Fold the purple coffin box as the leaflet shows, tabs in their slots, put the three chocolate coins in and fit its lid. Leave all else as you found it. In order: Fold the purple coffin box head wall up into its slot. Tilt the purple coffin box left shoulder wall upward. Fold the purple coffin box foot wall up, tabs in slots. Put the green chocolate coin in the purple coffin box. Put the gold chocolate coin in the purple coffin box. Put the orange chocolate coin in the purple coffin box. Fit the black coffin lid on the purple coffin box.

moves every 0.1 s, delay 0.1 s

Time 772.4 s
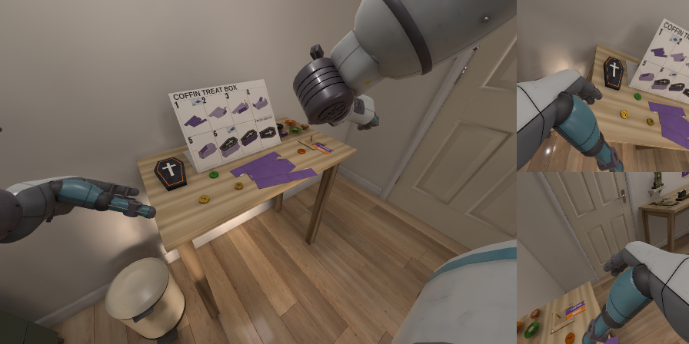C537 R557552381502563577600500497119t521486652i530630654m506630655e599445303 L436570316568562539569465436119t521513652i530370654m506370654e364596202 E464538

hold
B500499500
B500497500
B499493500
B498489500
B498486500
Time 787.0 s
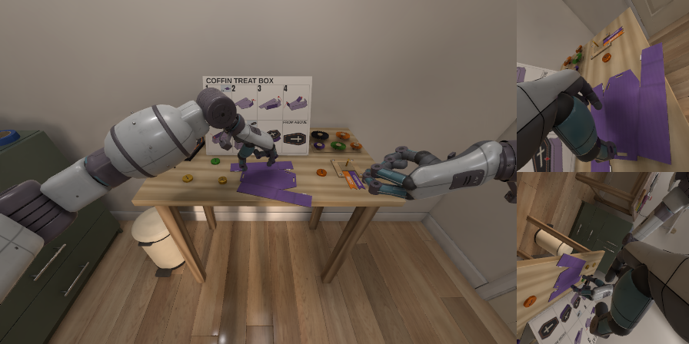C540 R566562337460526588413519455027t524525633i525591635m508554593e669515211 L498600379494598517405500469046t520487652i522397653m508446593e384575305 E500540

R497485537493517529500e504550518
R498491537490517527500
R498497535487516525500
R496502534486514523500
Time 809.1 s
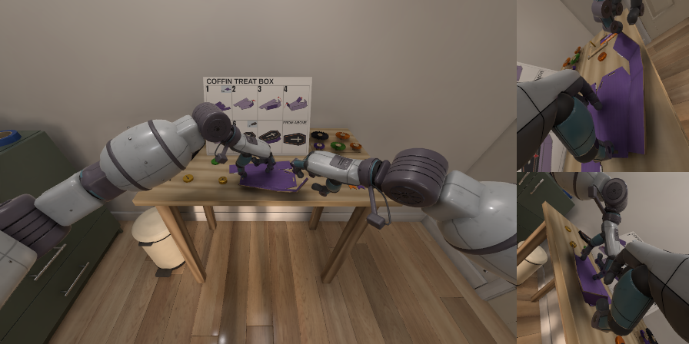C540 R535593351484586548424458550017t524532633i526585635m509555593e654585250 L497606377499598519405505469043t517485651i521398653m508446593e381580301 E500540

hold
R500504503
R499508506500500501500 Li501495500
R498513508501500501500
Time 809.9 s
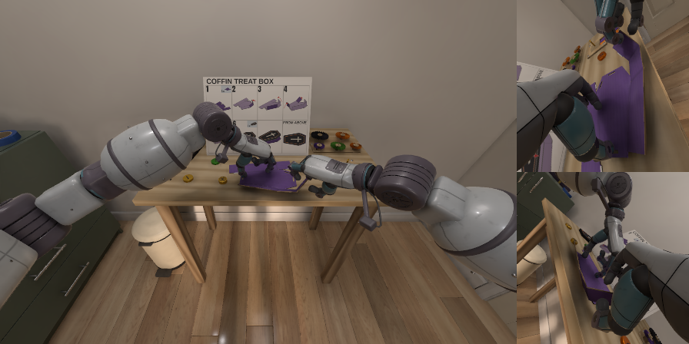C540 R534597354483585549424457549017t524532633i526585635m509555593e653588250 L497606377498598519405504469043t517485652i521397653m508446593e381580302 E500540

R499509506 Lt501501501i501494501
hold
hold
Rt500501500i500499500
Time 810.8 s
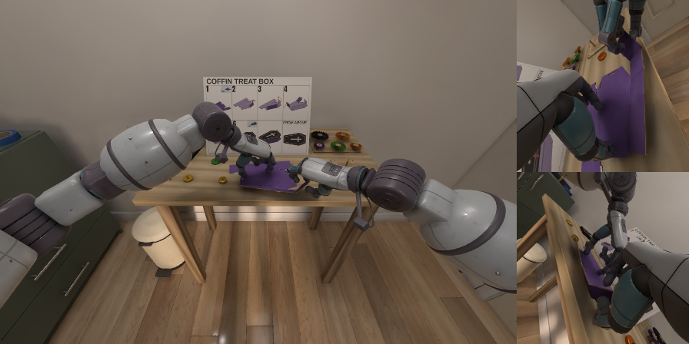C540 R533601356483585549424457549010t524536633i526580636m509555593e651591251 L497606377498598519405504469043t517484652i522398653m508446593e381580302 E500540

Rt500501500i501495500
Rt500502500i500495500 L500514502
Rt500503500i500495500 Li501492500
Rt500504500i500495500
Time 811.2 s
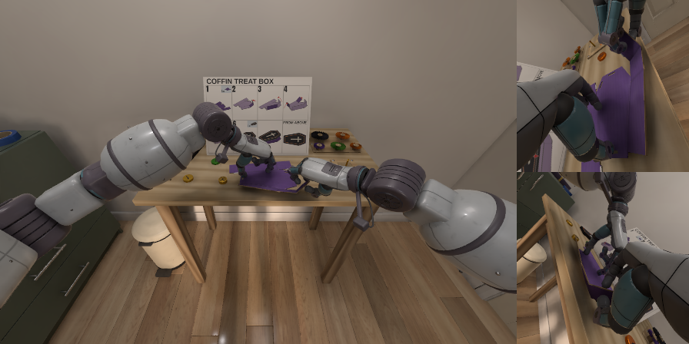C540 R533601356483585549424457549006t524538633i527574636m509555593e651591251 L497606377498598519405504469043t517485652i521398653m508446593e381580302 E500540

Rt500504500i501495500
Rt500504500i501495500 Lt500503500
Rt500504500i501495500
R500503502t500501499i500499499 Li501492500
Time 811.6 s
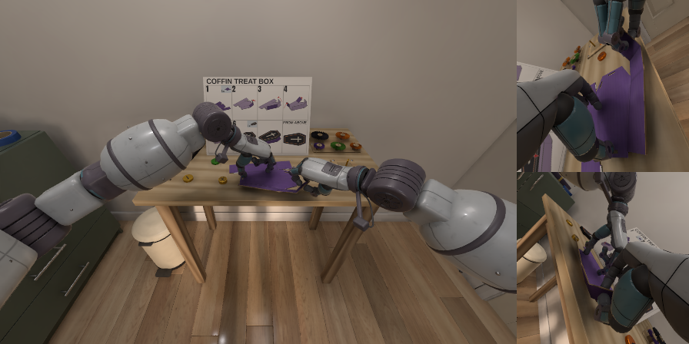C540 R533601356483585549424457549000t524542634i528568636m509555593e651591251 L497606377498598519405504469043t517485652i521397653m508446593e381580302 E500540

Rt500504497i500497497m500500497
Rt501507495i501494495m500499496
Rt502510495i502492495 Li501492501
Rm500500496
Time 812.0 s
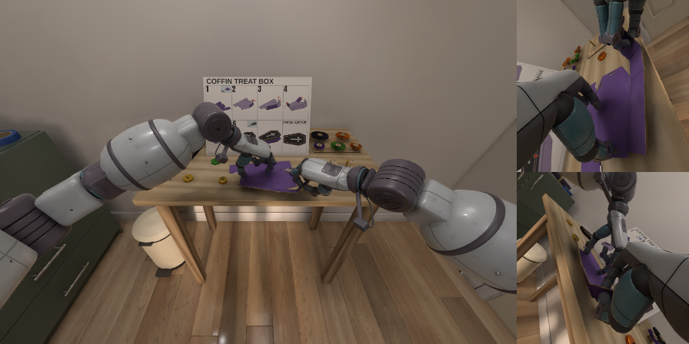C540 R533601356483585549424457549000t524544632i528564633m509555591e651591251 L497606377498598519405504469043t517485651i521397653m508446593e381580302 E500540

Rt501511496i501492497m500500496
Rm500500496
Rm500500496 Li500491500
Rm500500496
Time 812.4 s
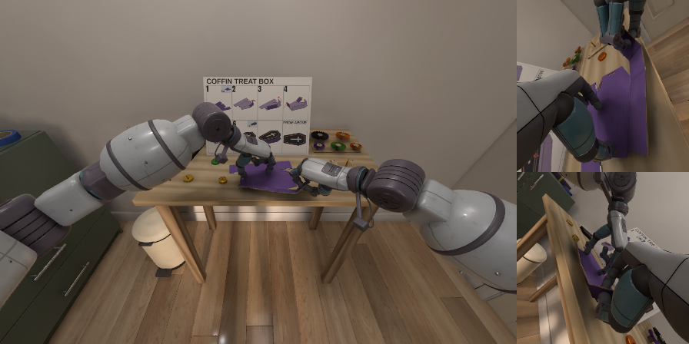C540 R533601356483585549424457549000t525544632i528563634m509556587e651591251 L497606377499598519405505469043t517485651i521397653m508446593e381580301 E500540

R500502502
Rm500500496 Li501491500
hold
hold
R499500506498498499500i502492495m500500497
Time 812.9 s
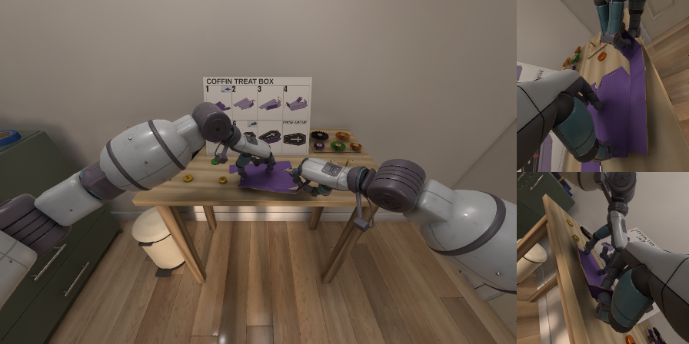C540 R533601356483585549424457549000t524544633i528563634m509557583e651591251 L497606377499598519405505469043t517485651i521397653m508446593e381580301 E500540

R499499509495495497500 Li501491500
R498498511493494494500
R498498511492494492500m500499498 Lt501504501
R498498511491494492500t501512495i500490495 L500515502
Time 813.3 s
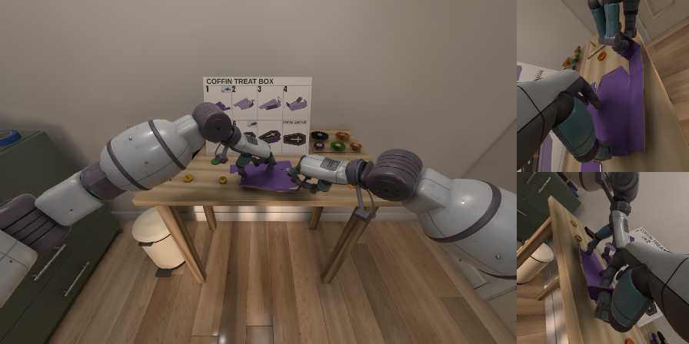C540 R533600358484589543420462547000t525545632i530563634m509557580e650588256 L497606377498598519405504469044t516485651i521396653m508446593e381580302 E500540

R498499512491494492500
R498500512492493492500
R498501512492493491500 Li501494501
R497501512492492491500 Li501496501
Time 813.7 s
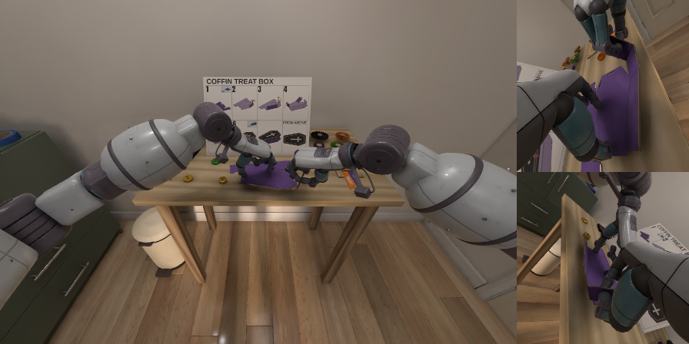C540 R532599361491594532413477543000t524545633i528563635m508557578e646584268 L497606377498598519405504469045t516485652i521393653m508446593e381580302 E500540

R497501513493492492500 Li501497501
R497502512493491493500
R497503512493491493500 L500515502i501498500
R497504512494491493500
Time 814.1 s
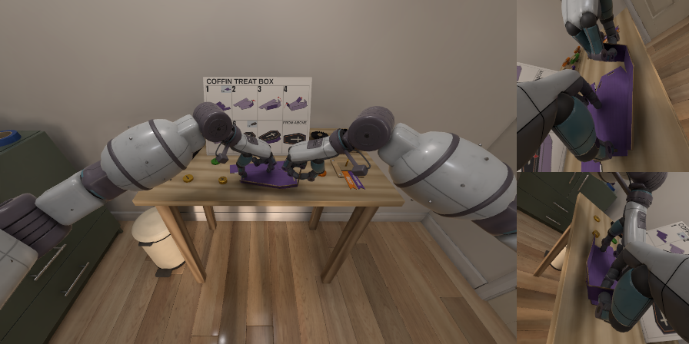C540 R531599364498598521406491534000t524545633i528563635m508557578e640582279 L497606377498598519405504469045t516485652i521394654m508446593e381580302 E500540

R497504512495491494500 Li501499500
R498504509 Lt501503500
Li502500501
hold
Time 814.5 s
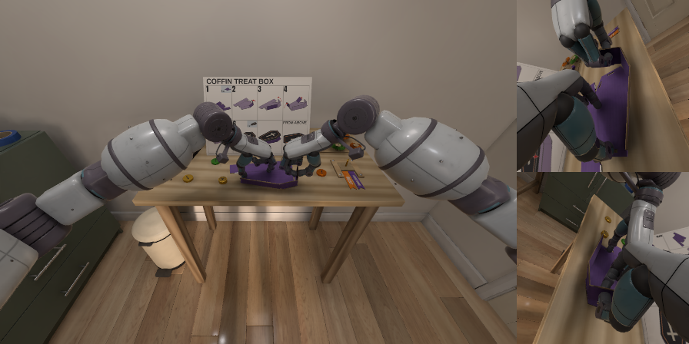C540 R530599367503599515403499523000t523545633i528563635m508557578e634580286 L497606377498598519405504469045t516486652i521394653m508446593e381580302 E500540

Li502501500
R500503503500499499500 Li502501500
R500504507498497499500 Lt501502500
R500506511496494498500 Li502502501
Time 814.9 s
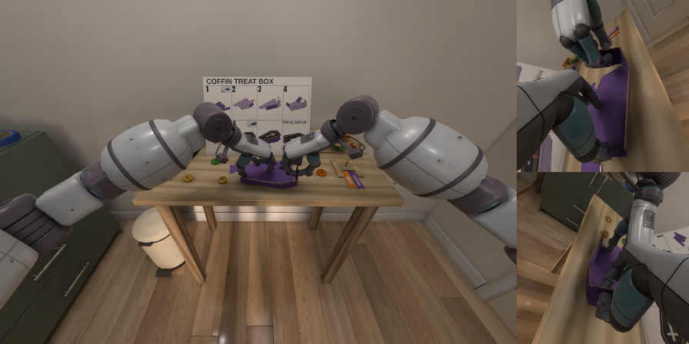C540 R530599367503599514403500522000t523545633i528563635m509557578e634580287 L497606377498598519405504469046t516486651i521394653m508446593e381580302 E500540

R499507514495491498500 Lt501501501i502502501
R499508514494490498500 Li502503501
R499508513494492500500i503489492 Lt501500501
R500510512494494501500 Li502504500
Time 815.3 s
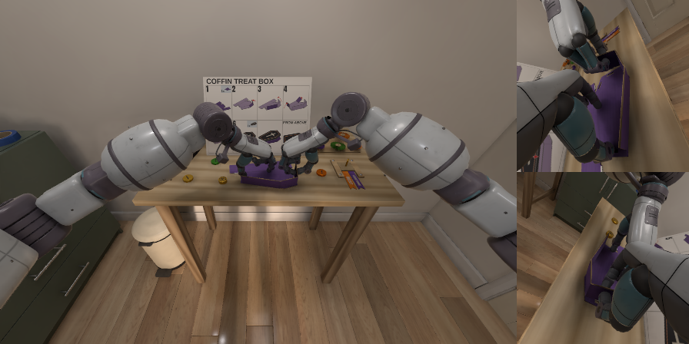C540 R530601370503600508401503511000t524545633i528563636m509556578e628580292 L497606377498598519405504469046t516486652i521394653m508446593e381580302 E500540

Li502505500
R501505505 Lt501500500
Li502506500
Li502506501
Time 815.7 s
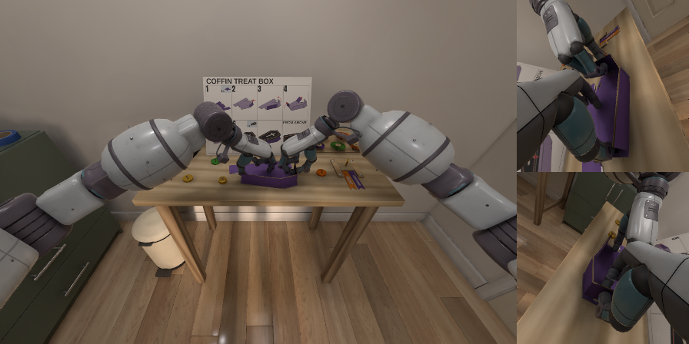C540 R530602373502600503400502505000t524545633i528564635m509556578e625581295 L497606377498598519405504469046t516487652i521394653m508446593e381580302 E500540

Lt501499501i502507501
R499503503500499499500 Lt501498501
R499503504500498499500
R499503504500498500500 Li503508500
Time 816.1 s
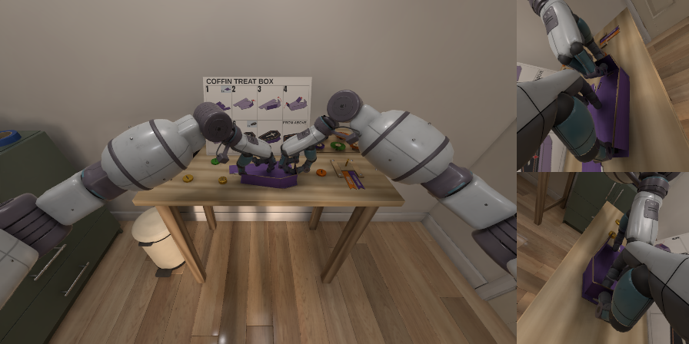C540 R530602373502600503400502504000t524545633i528564635m509556578e625581295 L498606377498598519405504469046t516486652i521395653m508446593e381580302 E500540

R500503504500498500500 Lt502498500
R500503504 Li503509500
Lt502497500
hold
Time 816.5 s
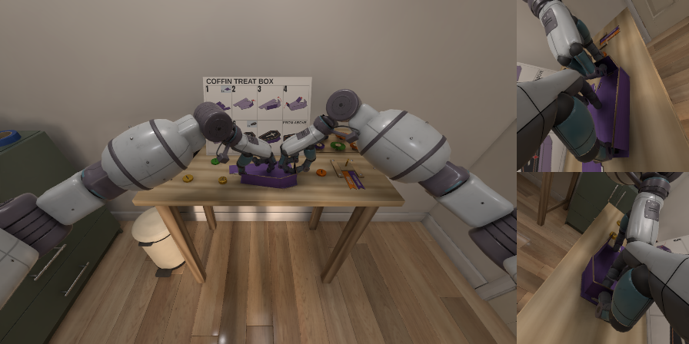C540 R530603374502600503400502502000t524545633i528564635m509556578e624581296 L498606377498598519405504469046t516487652i521395653m508446593e381580302 E500540

Li502510500
Ri503488491 Li503510500
R501503503t502514494i503486490 Lt502496500
R501504503500501500500 Li503511500
R501504503 Lt502495500
R501504503t502514494i503485489 Lt502495501
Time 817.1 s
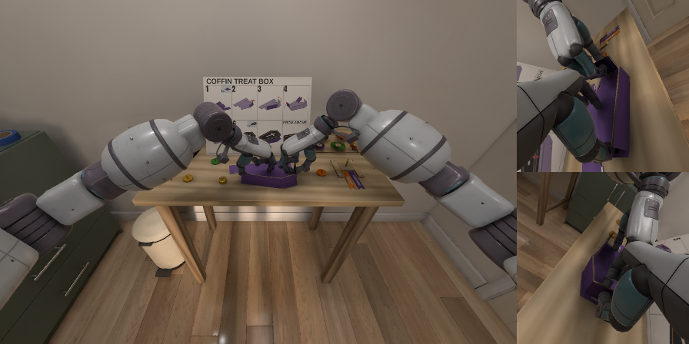C540 R530603374502600503400502503000t524546633i528564635m509556578e624581295 L498606377498598519405504469046t517487651i521395653m508446593e381580302 E500540

R501504503 Li503512500
R500505504500500501500 Lt502494501
R500506504 Li503513500
R500507504500499501500 Lt502494500
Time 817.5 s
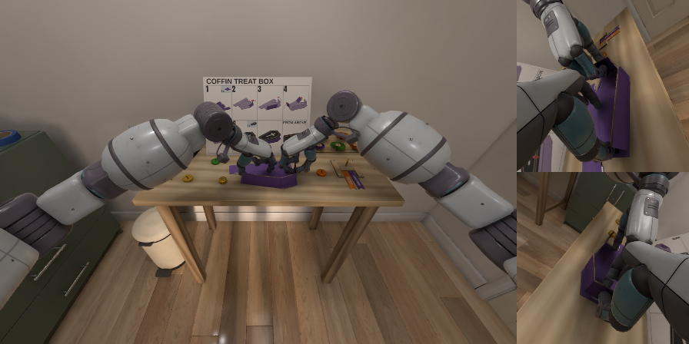C540 R530604375501600503400501503000t524546633i528564635m509556578e624581295 L498606377498598519405504469046t517486652i521395653m508446593e381580302 E500540

R500508503
R501508503
R501509503500500500500 Li502509500
R501512503 Li502508500
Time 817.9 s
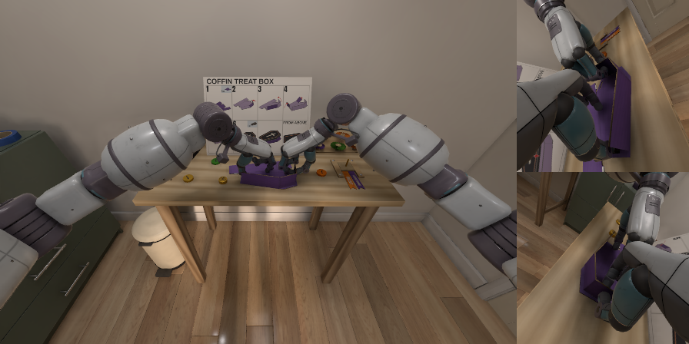C540 R530605375500600503400500502000t525545633i528564635m509556578e624582295 L497606377498598519405504469041t517484652i522400653m508446593e381580302 E500540

R501511502 Li502506500
hold
Li502503500
Lt501497500i502501500
Rt501513494i502488492 Lt501498500i502500501
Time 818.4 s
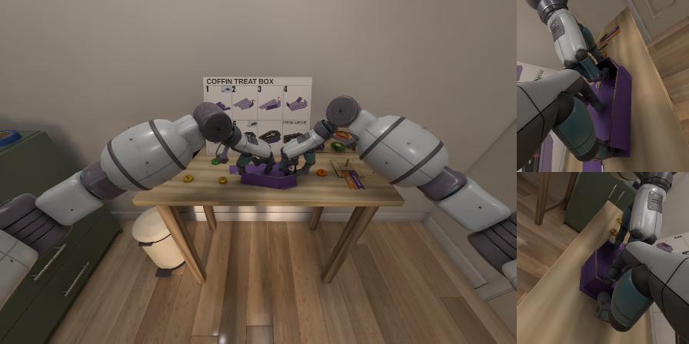C540 R530607375500600504400500503000t525545633i528563635m509557578e624583295 L497606377498598519405504469039t517484652i521403653m508446593e381580302 E500540

R500506502t501505498i501495497 Li502499501
R500505501t500499500i499500500 Li502499501
R500504501i499501500 Lt501499500i502498501
Rt500499500i500501501 Li502498501
R501503502t500499500i500501501 Li502498501
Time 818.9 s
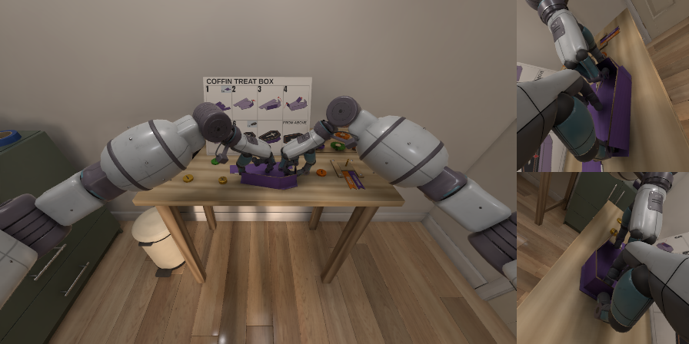C540 R530607375500600503400500503000t525543634i528564635m509557578e624583295 L497606377499598519405505469041t516484652i522400653m508446593e381580302 E500540

R501502502t500498499i500503500
R502500502t500494500i499508500m500500503 Lt501500501i501497501
R503498502t499491500i498514500m500498509 Li501497501
R503492502t499489502i498514500m500496510e504493500 Li501496501
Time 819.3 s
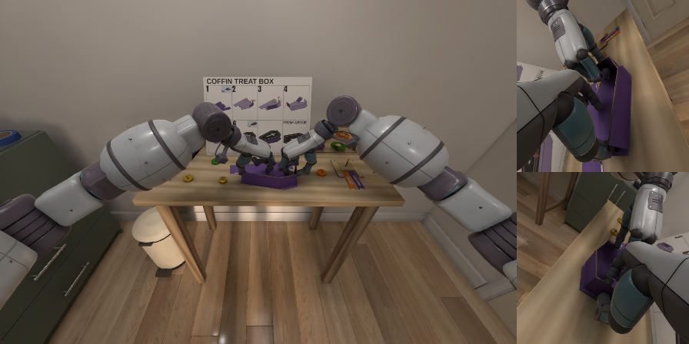C540 R531606375500600503400500502001t525541633i528567635m509557579e624583294 L497606377499598519405505469041t517484651i522400653m508446593e381580301 E500540

R501485502500501501500t499490501i498513500m500499510 Lt501501500
R499480511499501502500t500490501i499511500m500500510 Li501495500
R499479521499501504500t500490502i499510500m500501505 Lt501501500i501494500
R498485535498502507500t500494501i499507500 Lt501502500i501493500
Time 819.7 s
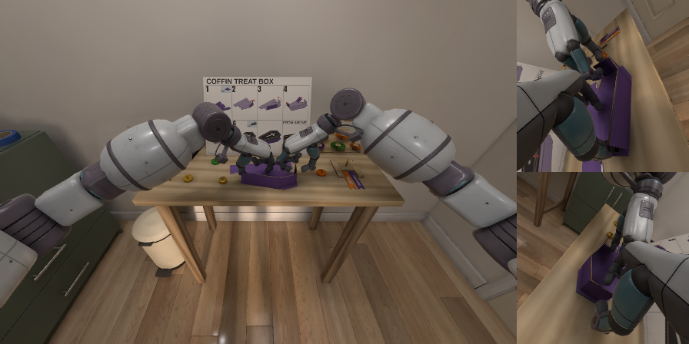C540 R531600376499600503400499503020t524528635i526584635m509554591e625580296 L497606377499598519405505469041t516484652i522400653m508446593e381580302 E500540

R498496544498504508500t500498499
R496512542498504508500t500501497 Li501493501
R494523533499503506500t500502498 Lt501503501
R493529519t500502499e489509503 Li501492501
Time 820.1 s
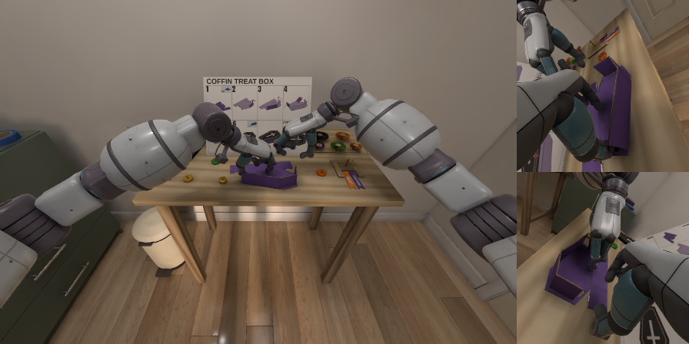C540 R530597390489599501401489508029t524523634i525591635m509554593e617580302 L497606377499598519405505469041t517484651i522399653m508446593e381580301 E500540

R494526509 Li500492501
R497517503 Li500491501
R499509501 Lt500504500
Li500490500
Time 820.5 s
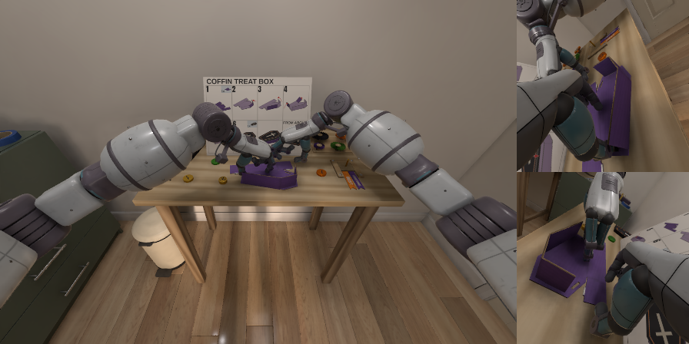C540 R527606395486599500401486509027t524525633i525591635m509554593e613583303 L497606377499598519405505469041t516484652i522399653m508446593e381580302 E500540

L500515502t500505500i500489500
hold
R501504502 Li500489500
R501506501 Lt501506500
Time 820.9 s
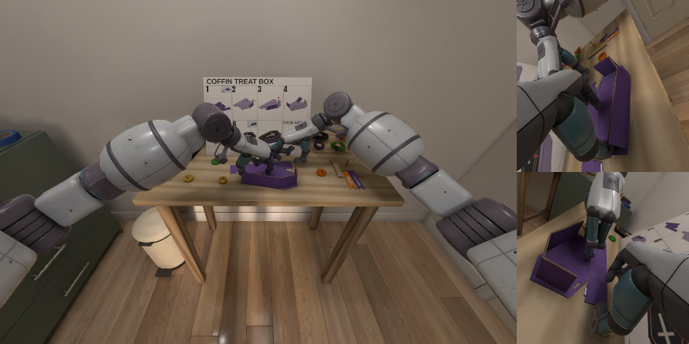C540 R527606395486599501401486509027t524525633i525591635m509554593e613583303 L497606377499598519405505469041t516483651i521398653m508446593e381580301 E500540

R501508501500501500500 Li500489500
R501508502
R501508502 Lt500506501
R500509502 Li500488500
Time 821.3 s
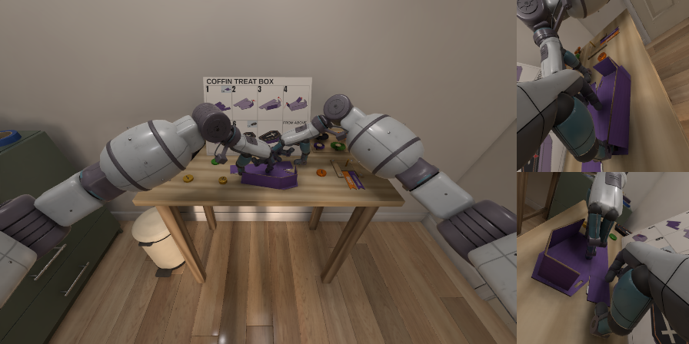C540 R527608395486599501401486510027t524525633i525591635m509554593e614584302 L497606377499598519405505470041t516484651i521398653m508446593e381580301 E500540

R500509502 Lt500507501
R500509502
R500502502
Li501488499
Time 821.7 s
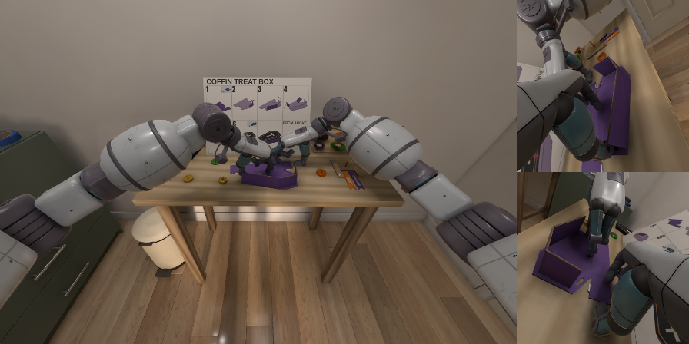C540 R528610395486599502401486510026t524526633i525591635m509554593e614585302 L497606377499598519405505469042t516484652i521398653m508446593e381580302 E500540

Lt501508500
hold
Lt501507500i500497500
Li500498500
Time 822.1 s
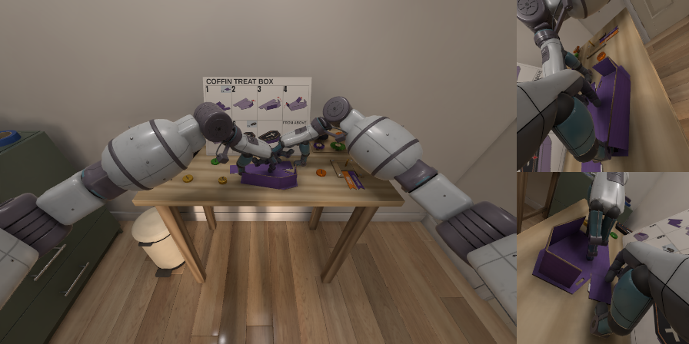C540 R527610395486599501401486510027t524526633i525591635m509554593e613585302 L497606377498598519405504469047t516485651i522390652m508446593e381580302 E500540

Li500500501
R499503502 Lt501506501i500502501
R497503501 Lt501505501i500503501
R495503501 Lt501504501i500504501
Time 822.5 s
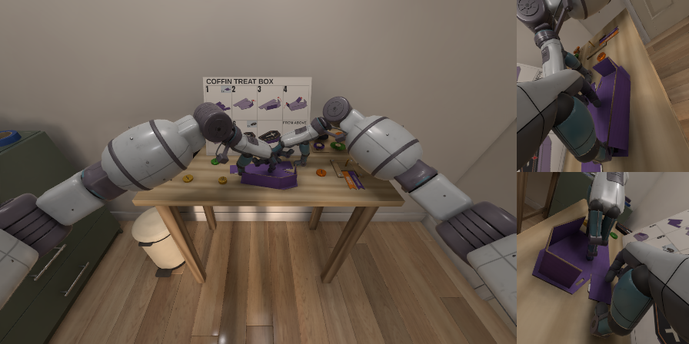C540 R527610395486599501401486510027t524525633i525591635m509554593e613585302 L498606377498598519405504470048t515486651i521390653m508446593e381580302 E500540

R495503501 Li501505501
R496503502 Lt502503500i501505501
R496503502 Li501506500
Li501507500
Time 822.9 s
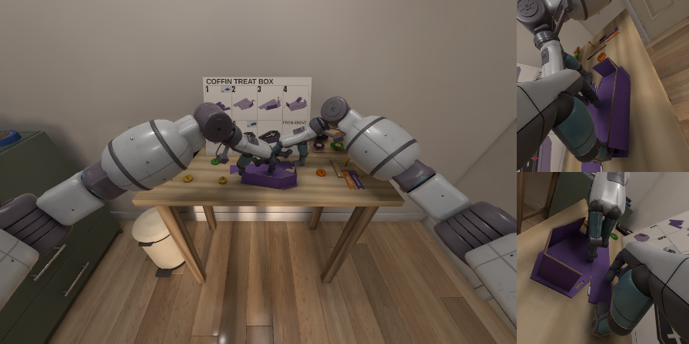C540 R526610394486599501401486510027t524525633i525591635m509554593e613585302 L498606377498598519405504470048t515486651i521391653m508446593e381580302 E500540

Lt502502500i501508500
L497515502t502501501i501509501
Lt502500501i501510501
Rt501500500 Lt502499501i501511500
R498504501 Li501512500
R497503501 Lt502499501i502513500
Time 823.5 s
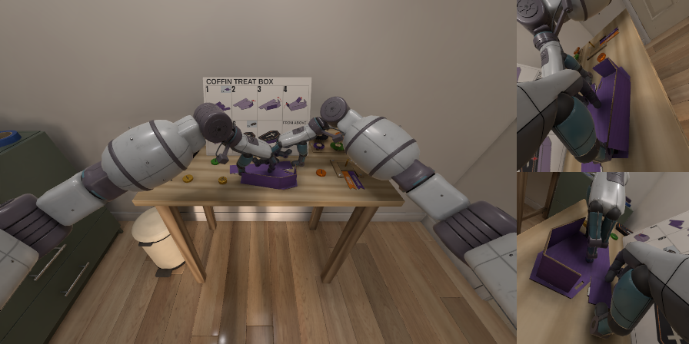C540 R525610394486599501401486509027t524525633i525591635m509554593e612585302 L498606377499598519405504470046t515487651i520394653m508446593e381580302 E500540

Lt502499501
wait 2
Lt502499500
R498503502 Li503508500
Lt502498500
hold
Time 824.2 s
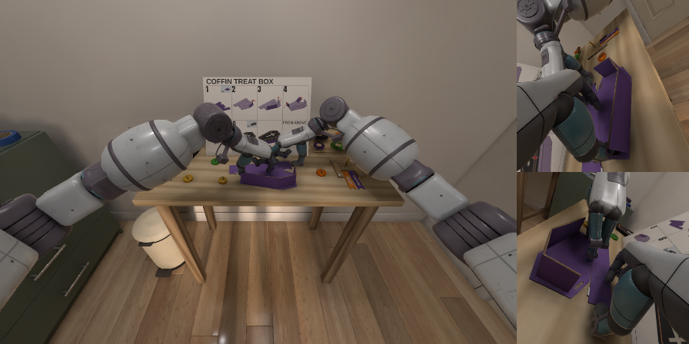C540 R525610394486599501401486509028t524525633i525591635m509554593e612585302 L498606377499598519405505469044t516486651i521397653m508446593e381580302 E500540

R498504502t500501500
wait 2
R498502502 Lt502497501
R497500502
R497495501t500502500
R496490501 Li503507500
R493485501
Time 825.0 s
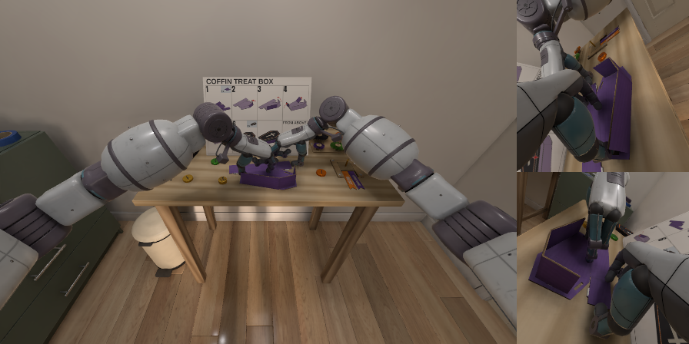C540 R524609394486599501401486509028t524524634i525591635m509554593e612585302 L497606377498598519405504469044t516486652i521397653m508446593e381580302 E500540

R490484501
R486483501t501503498 L498515501t502497500
R483485500t501504498
R481489500t501504498 Lt502496500
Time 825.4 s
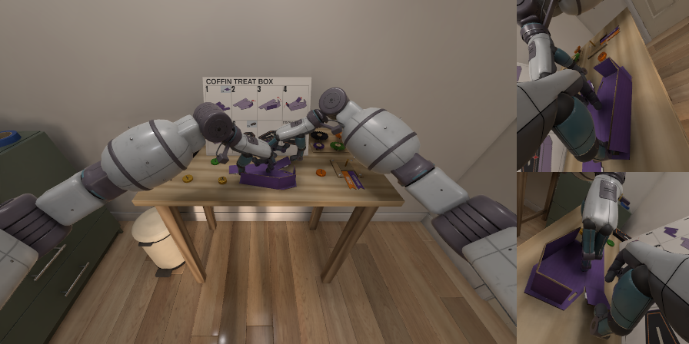C540 R522602394486599501401486509028t524524634i525591635m509554593e611583304 L497606377498598519405504469044t516486652i521397653m508446593e381580302 E500540

R481494500
R483498500 Li502507501
R487501501
R493503501t500500501
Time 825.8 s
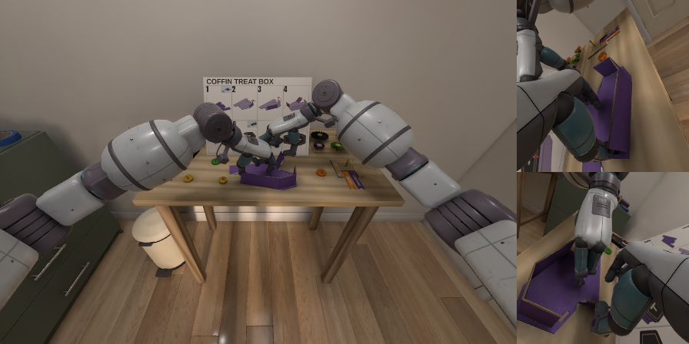C540 R515597393487599501401487509025t524527632i525591635m509554593e608581307 L498606377498598519405504469044t516485652i521396653m508446593e381580302 E500540

hold
Rt500499502
R500504503 Li502508500
Rt500498502
